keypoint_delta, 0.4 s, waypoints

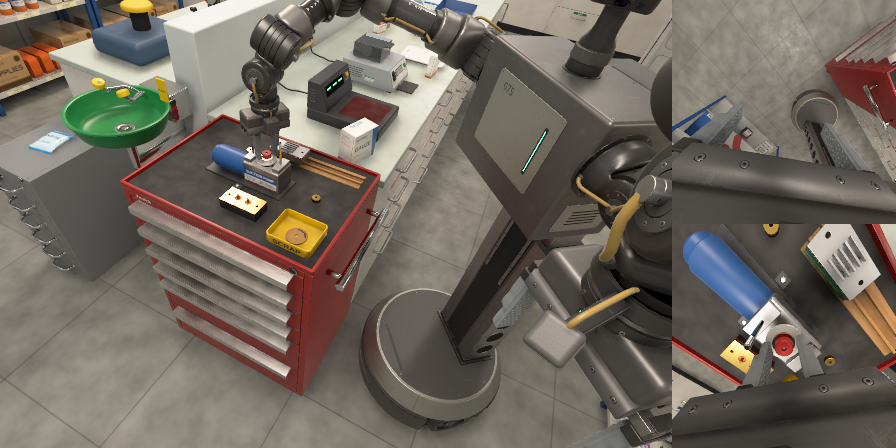R -123 579 803, 0 100 0, 84 0 54, 34. L 220 320 136, 0 100 0, -21 0 98, 110. Camera 1576, 7 72 69, 100 -10 0

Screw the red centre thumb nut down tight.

R500499500543501475456501525 L500500499
